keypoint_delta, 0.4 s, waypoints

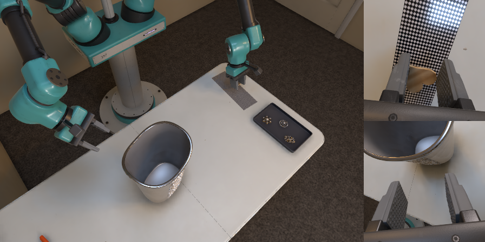R -229 650 358, 67 74 -11, -40 23 -89, 50. L 267 904 788, 19 95 -24, -77 0 -64, 36. Camera 963, 1 84 54, 100 -1 0

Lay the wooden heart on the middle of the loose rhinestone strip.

R499501501502498498502497498 L500524500527500522473500478
